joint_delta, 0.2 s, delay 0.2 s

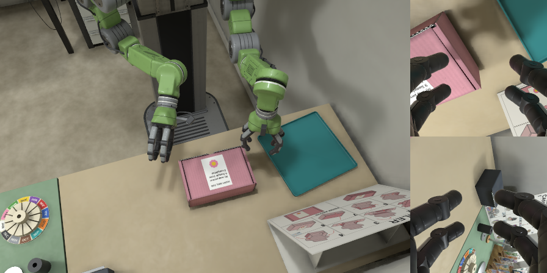R joints -26 -61 80 89 -27 -80 78, 499 -193 963, 80 -40 -45, 41 -21 89, 31, tips 19 -24 147, 18 24 147, -18 23 146, -18 -24 146. L joints -10 -6 70 61 116 152 6, 541 123 937, 19 -1 -98, 49 87 8, 59, tips 18 38 147, 18 -38 147, -18 -38 147, -18 37 147. Torso joints 662. Base. Camera 925 -188 1826, -46 15 -88, 30 95 1

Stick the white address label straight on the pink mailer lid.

R500500500500500500500501i500500500m500500500r500500500 L570485498537534471457501t500500500i500499500m500499500r500501500 B500500500
